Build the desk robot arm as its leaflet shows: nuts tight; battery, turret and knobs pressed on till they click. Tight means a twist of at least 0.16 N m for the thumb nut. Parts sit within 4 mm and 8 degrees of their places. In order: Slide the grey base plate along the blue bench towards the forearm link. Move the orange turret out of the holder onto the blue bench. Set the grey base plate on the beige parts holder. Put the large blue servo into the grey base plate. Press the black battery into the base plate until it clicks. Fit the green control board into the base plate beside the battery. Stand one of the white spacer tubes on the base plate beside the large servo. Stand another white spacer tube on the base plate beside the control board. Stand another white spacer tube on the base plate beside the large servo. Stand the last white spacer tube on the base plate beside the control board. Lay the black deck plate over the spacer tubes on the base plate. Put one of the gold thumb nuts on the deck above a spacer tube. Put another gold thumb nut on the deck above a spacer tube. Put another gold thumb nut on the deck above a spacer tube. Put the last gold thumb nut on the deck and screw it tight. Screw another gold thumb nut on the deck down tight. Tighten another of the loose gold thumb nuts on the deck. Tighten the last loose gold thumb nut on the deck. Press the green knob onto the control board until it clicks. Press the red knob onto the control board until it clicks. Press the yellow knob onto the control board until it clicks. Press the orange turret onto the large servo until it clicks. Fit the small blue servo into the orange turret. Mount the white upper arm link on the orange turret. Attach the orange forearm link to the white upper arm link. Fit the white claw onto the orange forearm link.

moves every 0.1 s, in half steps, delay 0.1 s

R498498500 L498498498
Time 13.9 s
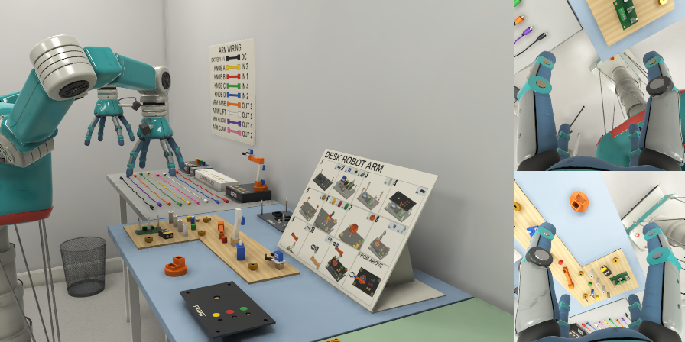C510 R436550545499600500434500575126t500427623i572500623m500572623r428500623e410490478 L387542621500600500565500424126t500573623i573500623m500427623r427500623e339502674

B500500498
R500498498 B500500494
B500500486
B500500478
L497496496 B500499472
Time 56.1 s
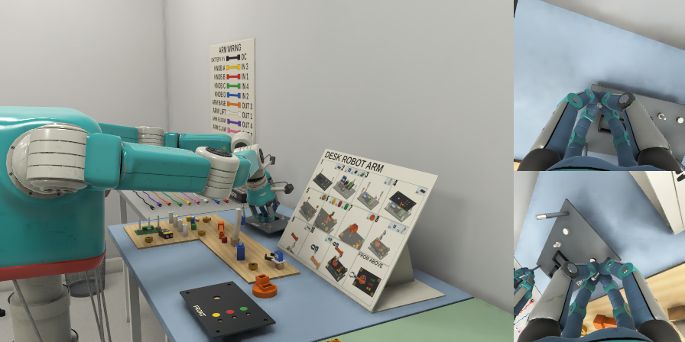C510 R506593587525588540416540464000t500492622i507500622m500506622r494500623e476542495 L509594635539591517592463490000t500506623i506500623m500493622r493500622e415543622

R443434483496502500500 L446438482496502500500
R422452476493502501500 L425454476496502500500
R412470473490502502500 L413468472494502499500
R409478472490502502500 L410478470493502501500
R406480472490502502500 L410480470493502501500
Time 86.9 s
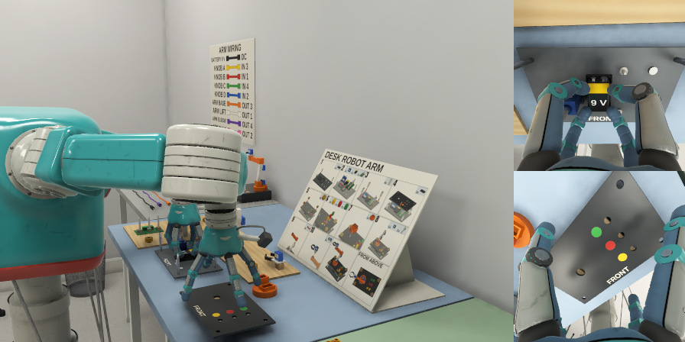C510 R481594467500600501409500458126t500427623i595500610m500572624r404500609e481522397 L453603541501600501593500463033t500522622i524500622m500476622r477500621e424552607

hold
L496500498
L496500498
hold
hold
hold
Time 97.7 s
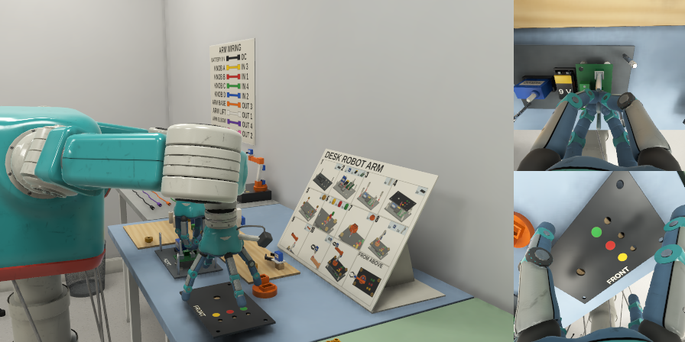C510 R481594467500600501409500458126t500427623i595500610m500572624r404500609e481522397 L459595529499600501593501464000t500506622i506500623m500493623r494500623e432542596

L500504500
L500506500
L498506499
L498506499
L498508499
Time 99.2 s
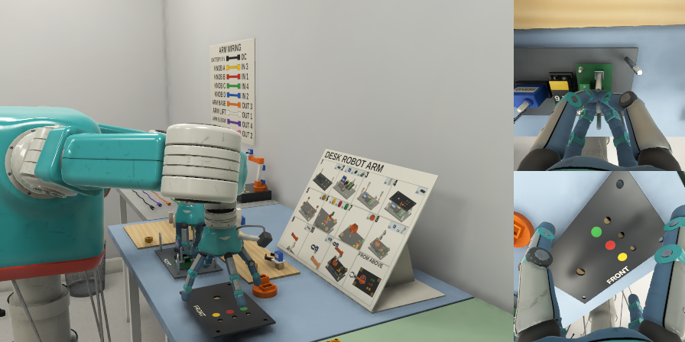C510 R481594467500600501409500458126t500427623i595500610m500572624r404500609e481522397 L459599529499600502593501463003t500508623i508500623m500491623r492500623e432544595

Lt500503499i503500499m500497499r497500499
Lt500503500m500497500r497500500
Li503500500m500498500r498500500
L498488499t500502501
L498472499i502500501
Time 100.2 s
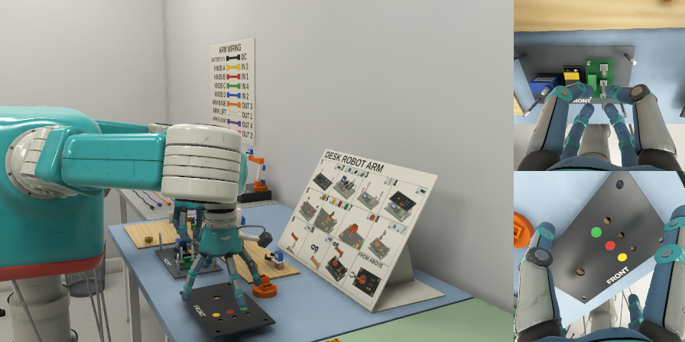C510 R481594467500600501409500458126t500427623i595500610m500572624r404500609e481522397 L459589532499600502593501464026t500520623i519500623m500480624r481500623e432539597

L480492589r499500500
L478494597
L478494597500498500500
L475494598
L476494596
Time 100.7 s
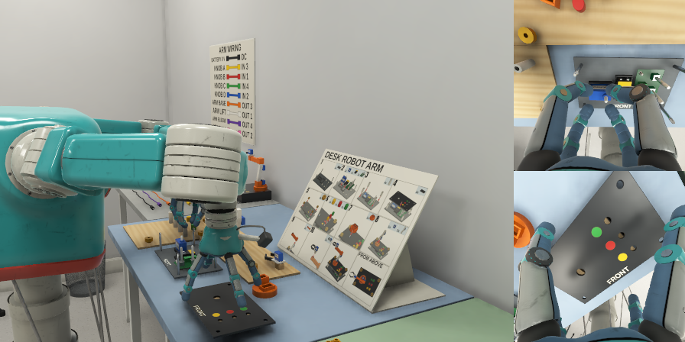C510 R481594467500600501409500458126t500427623i595500610m500572624r404500609e481522397 L454587557500600501594501465027t500520623i520500623m500480623r480500623e420537618

L478494592
L480496589500498500500
L482496576
L485496562
L490496544
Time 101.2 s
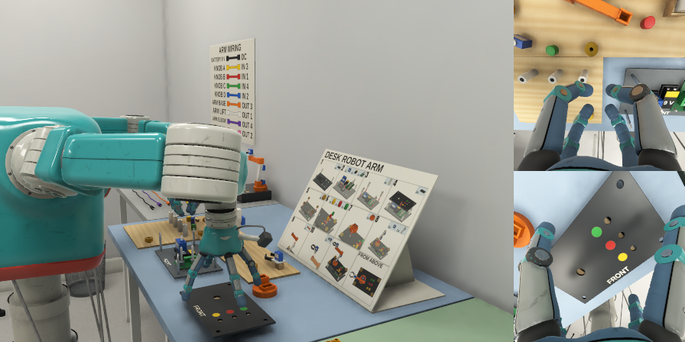C510 R481594467500600501409500458126t500427623i595500610m500572624r404500609e481522397 L448587581500600501594500466027t500520623i520500623m500480623r480500623e402535634

L493496530
L495496518
hold
hold
hold
L498516499
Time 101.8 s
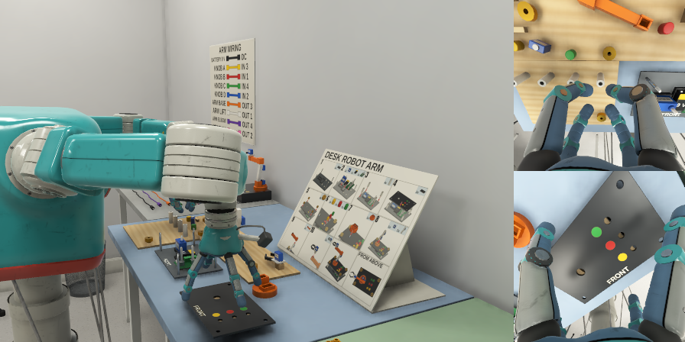C510 R481594467500600501409500458126t500427623i595500610m500572624r404500609e481522397 L447587586500600501594501466027t500520623i520500623m500480623r480500623e396534638

L498534499
L498548499498500499500
L500550500t500496500i495500500m500505500r503500500
L498542499t500495500i494500500r504500500
L498526499t500495500m500506500r504500500
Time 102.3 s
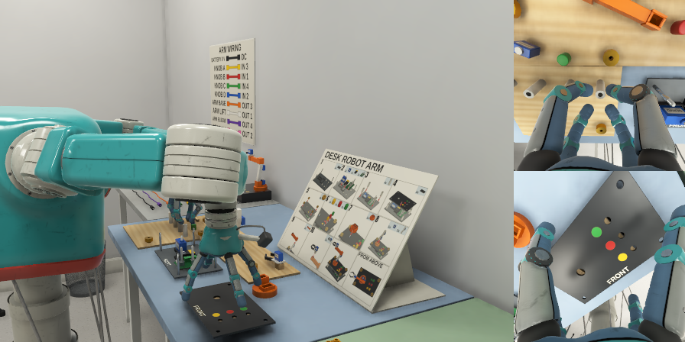C510 R481594467500600501409500458126t500427623i595500610m500572624r404500609e481522397 L447596586500600500594500466026t500520623i519500623m500480623r480500623e396539638

L498510499t500495500i494500500m500506500r505500500
Lt500495500i494500500m500506500r505500500
Lt500495500i494500500m500506500r505500500
Lt500495500i494500499m500506499r505500500
Lt500496498i493500497m500507497r505500498
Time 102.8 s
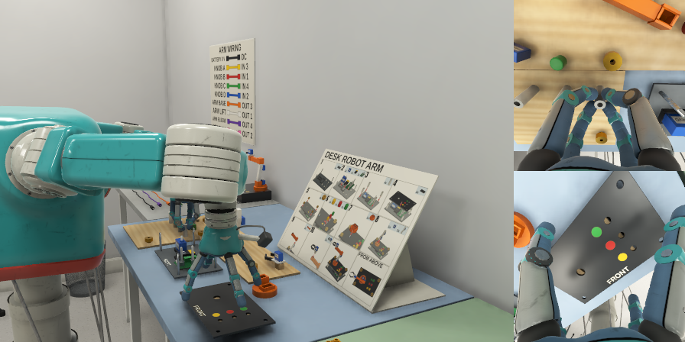C510 R481594467500600501409500458126t500427623i595500610m500572624r404500609e481522397 L447600586500600500594500466011t500513624i512500624m500488624r486500623e396541638

Lt500490494i484500490m500516490r515500491
Lt500484489i476500483m500525483r524500484
Lt500482488i475500482m500525481r526500482
Lt500483489i477500484m500524483
L500484500i478500485m500522485
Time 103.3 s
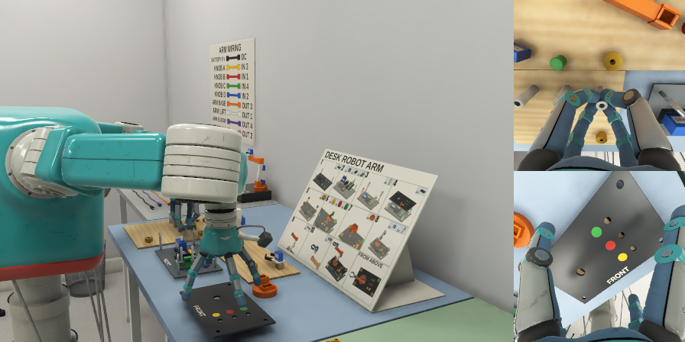C510 R481594467500600501409500458126t500427623i595500610m500572624r404500609e481522397 L447600586500600500594500466006t500511623i508500622m500491622r487500623e396541638

L499470497500498500500i479500486m500521486
L504458484500492500500m499521486
L512450465500486500500
L521446443500482500500
L530448427502482501500i480501486m499520487r526501482
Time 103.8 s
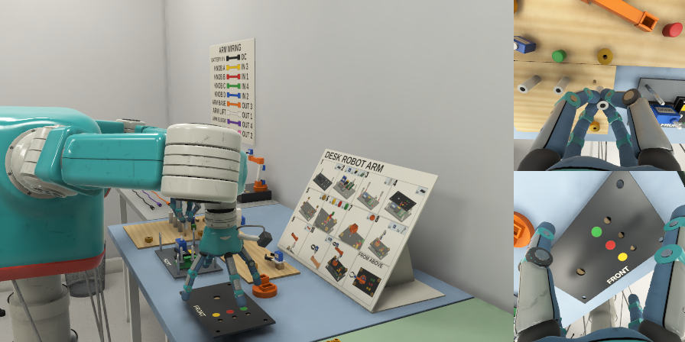C510 R481594467500600500409500458126t500427623i595500610m500572624r404500609e481522397 L448592583500600500596500471006t500511623i507500622m500492622r487500623e399538636

L527454428502482501500i480501486m499520487r526501482
L521464439500484500500t500482488i480501486m499520486r526501481
L515480456500488500500i480501486m498520486r526501482
L511498472500490500500i480501486m498520486r526501482
L506512485i480502486m498520486r526501482
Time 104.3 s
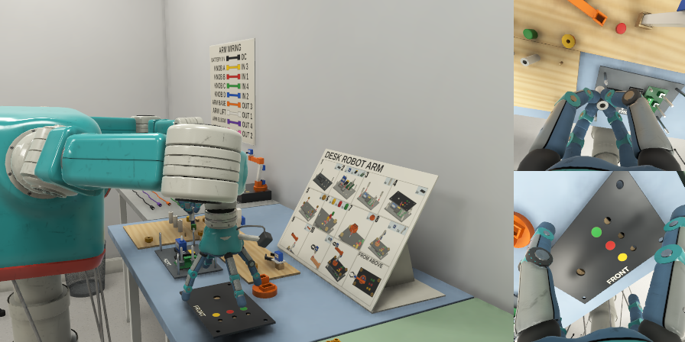C510 R481594467500600500409500458126t500427623i595500610m500572624r404500609e481522397 L455582566499600501599501486006t500511623i508500622m500492622r487500623e414535625

L501516494499498497500i480502486m498520487r526502482
L498510499i480502486m498520487r526502482
L497502501500498500500t499482489i480502487m498520487r526502482
Lt499482489i480502487m497520487r526502482
Lt499482489i480502487m497520487r526502482
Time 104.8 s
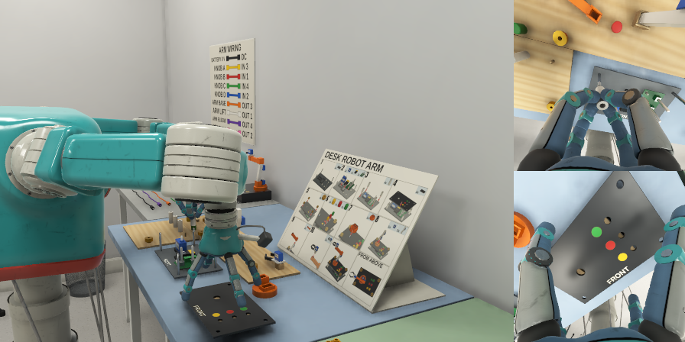C510 R481594467500600501409500458126t500427623i595500610m500572624r404500609e481522397 L456585564500600501599500490006t500511623i508500622m500492622r487500623e415536624

Lt499482488i480502486m497520487r526502481
L498500504495500497500t499482488i480503486m497520487r526502481
L497504505492500494500t499482488i480503486m497520487r526503481
L497506505492500494500t499482489i480503487m497519488r526503482
L497506505493502496500t499482489i481503487m497519488r526503482
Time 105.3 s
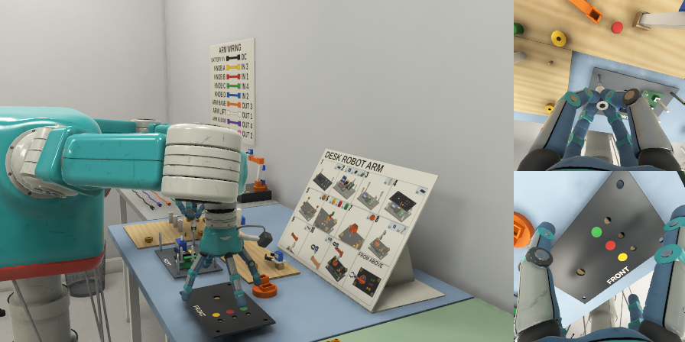C510 R481594467500600500409500458126t500427623i595500610m500572624r404500609e481522397 L455586565503600497599497490006t500511623i508500622m500492622r487500623e413538626

L499506502t499482488i481503487m497519487r526503481
L498506499498500499500t499482488i481503487m496519487r526503481
L498508499t499482488i481503487m496519488r526503481
L498508499t499482488i481503487m496519488r526503481
L500506500t499482488i481503487m496519488r526503481
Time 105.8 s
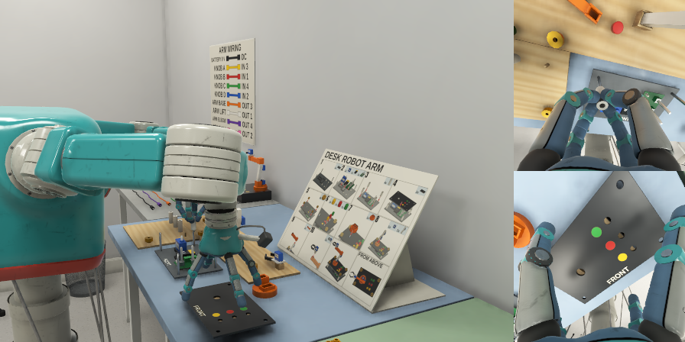C510 R481594467500600501409500458126t500427623i595500610m500572624r404500609e481522397 L455589566504600494599496490006t500511623i508500622m500492622r487500622e411540627

L498502499t499482488i481503487m496519488r526503481
L498500499t499482488i481503487m496519488r526503481
Lt499482488i481503488m496518488r526503481
Lt499482488i482504488m496518488r526503481
Lt499482488i482504488m496518488r526503481
L498500499t499482488i482504488m496518489r526503481
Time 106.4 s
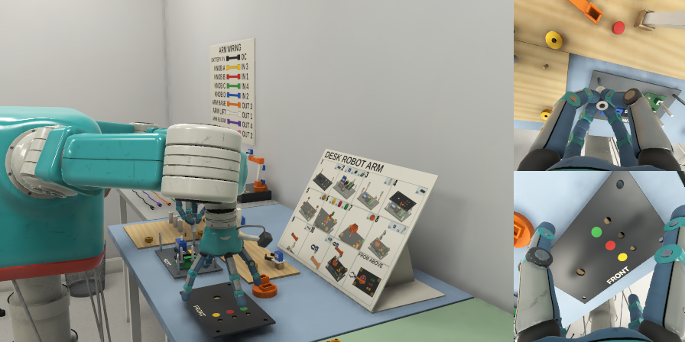C510 R481594467500600501409500458126t500427623i595500610m500572624r404500609e481522397 L456590566504600494599496490006t500511622i508500622m500492622r487500622e411540627

L498512499t499482488i482504488m496518489r526503481
L498526499t499482488i482504488m496518489r526503481
L499534502t499482488i482504488m496518489r526503481
L499538502t499482488i482504488m495518489r526504481
L497532501t499482488i482504488m495518489r527504481
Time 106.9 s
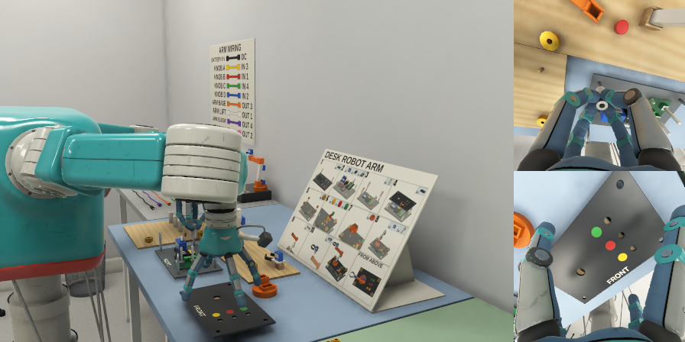C510 R481594467500600501409500458126t500427623i595500610m500572624r404500609e481522397 L456595566504600494599496490006t500511622i508500622m500491622r487500622e410543627

L497522501t499486492i486502492m498514492r521502487
Lt500495498i495501498m499505498r508501497
Lt500501500i501500500m500499500r499500500
Lt500502500i502500500m500498500r498500500
Lt500503499i503500499m500497499r497500499
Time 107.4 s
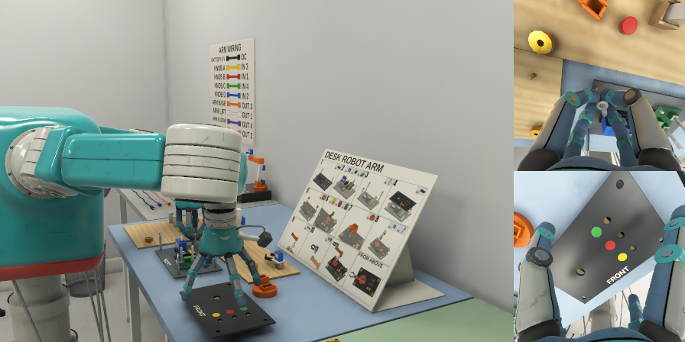C510 R481594467500600501409500458126t500427623i595500610m500572624r404500609e481522397 L455600566504600494599496490009t500513623i509500623m500491623r486500623e409546627

Lt500503499i503500499m500497499
L500498500i503500500m500497500
Lt500501500r499500500
L498494499t500499500
L498480499
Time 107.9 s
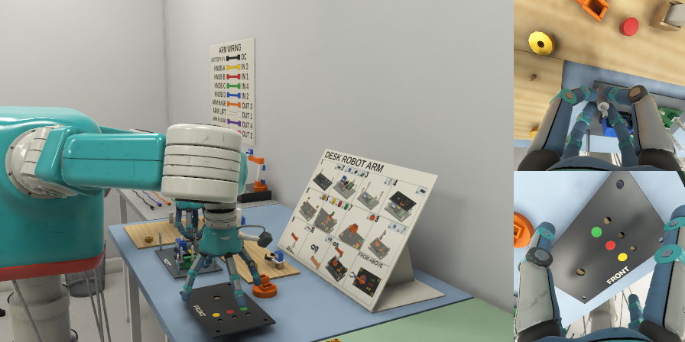C510 R481594467500600501409500458126t500427623i595500610m500572624r404500609e481522397 L455601566504600494599496490016t500516622i512500622m500487622r483500622e409546627

L498464499t500503501i507500501m500494501r497500501
L498452499503500499500t500504501r498500501
L496446503m500494501r498500501
L490456524502498501500t500502500i504500500r499500500
L479472548503498504500i502500500
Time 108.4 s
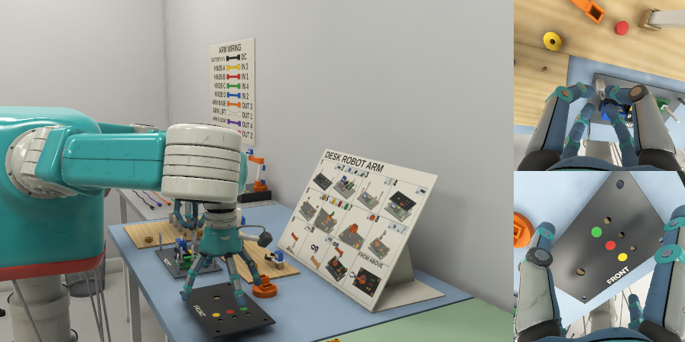C510 R481594467500600501409500458126t500427623i595500610m500572624r404500609e481522397 L455591566504600495599495490024t500519623i518500623m500482623r481500623e410541627

L469484572503500504500t500501500
L462490584505500503500
L461492586505498503500
L465494579505498503500
L470494565
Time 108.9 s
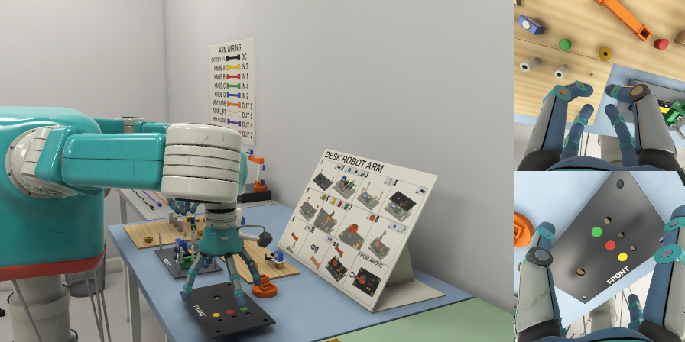C510 R481594467500600501409500458126t500427623i595500610m500572624r404500609e481522397 L447587585502600498600498491027t500520623i520500623m500480623r480500623e396536638

L477494551504500502500
L483494536
L490496524
hold
L498498504
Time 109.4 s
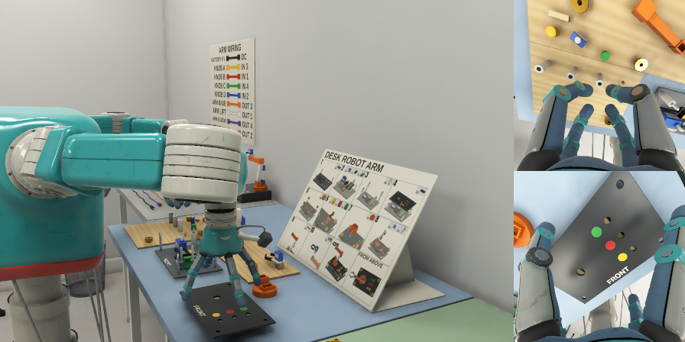C510 R481594467500600501409500458126t500427623i595500610m500572624r404500609e481522397 L442586598500600501600500491027t500520623i520500623m500480623r480500623e385533643

L498498499
hold
L498500499
L499514497
L499534497
L498548499499500502500
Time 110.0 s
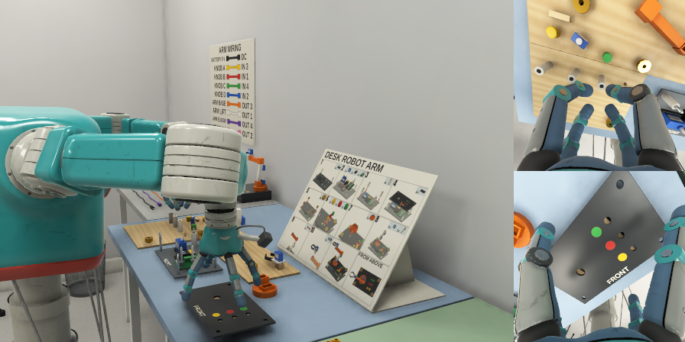C510 R481594467500600501409500458126t500427623i595500610m500572624r404500609e481522397 L442589598500600501600500491027t500520623i520500623m500480623r480500623e385534643

L498550499t500496500i496500500m500505500r504500500
L499540497t500495500i495500500m500506500r505500500
L498526499t500495500
L498512499t500495500i495500500m500506499r505500500
L498502499t500495500i495500500m500506500r505500500
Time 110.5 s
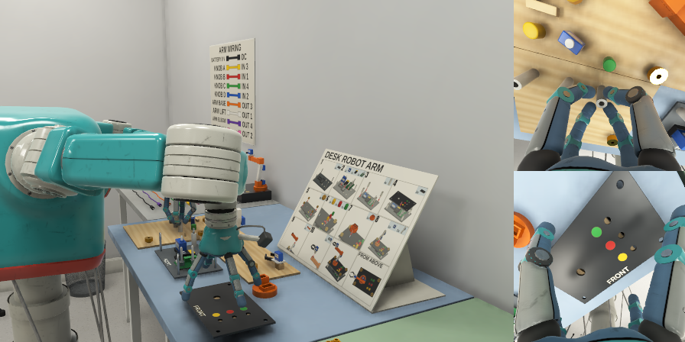C510 R481594467500600501409500458126t500427623i595500610m500572624r404500609e481522397 L441600598499600500600501491017t500515623i516500623m500485624r484500623e385540643

Lt500495500i495500500m500506500r505500500
Lt500495500i495500500m500505500r505500500
Lt500500499i495500500m500500499r500500499
Lt500495497i494500497m500508496r507500496
Lt500489493i485500490m500518489r516500490
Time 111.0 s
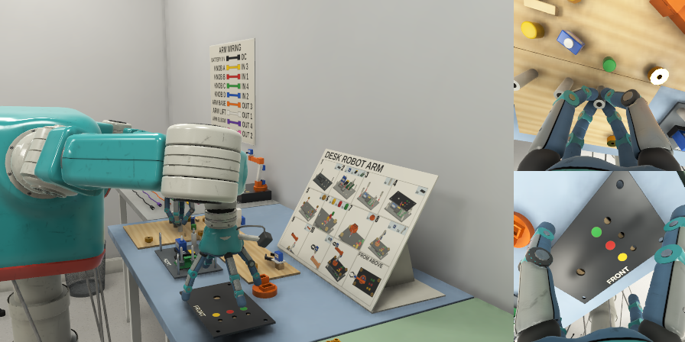C510 R481594467500600501409500458126t500427623i595500610m500572624r404500609e481522397 L441600598500600500600500491011t500512624i511500624m500488624r487500624e385540643

Lt500483490i478500484m500525484r524500485
L500494500t500487493i483500489m500520488r519500489
L500484500i484500490
L500470500
L499452497
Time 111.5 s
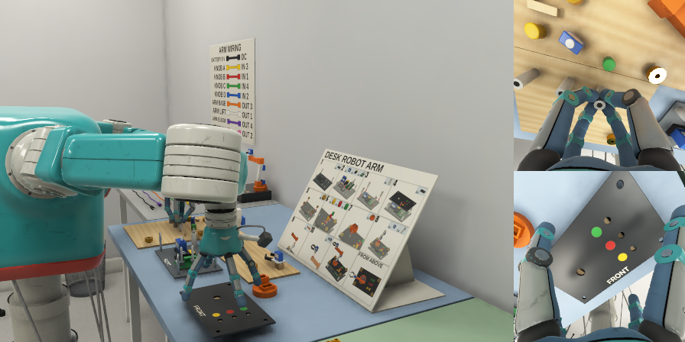C510 R481594467500600501409500458126t500427623i595500610m500572624r404500609e481522397 L442598598500600500600500491007t500511623i510500622m500490623r489500623e385540643

L503438490
L514444462
L527458433
L536474415
L540486408e584500454
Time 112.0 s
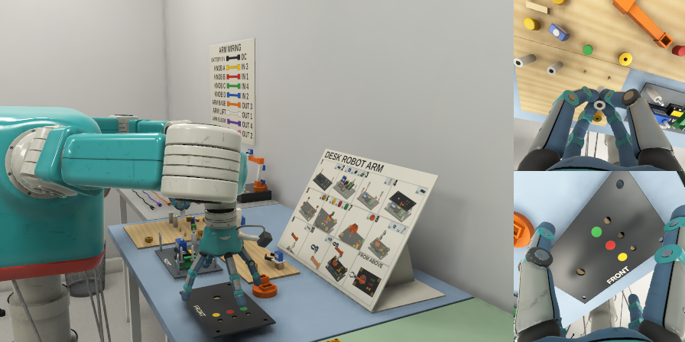C510 R481594467500600500409500458126t500427623i595500610m500572624r404500609e481522397 L446586588500600500600500491007t500511623i510500622m500490623r489500623e392535640

L542490405
L541490402499502497500
L541490402
L539490405
L539488405500500500500
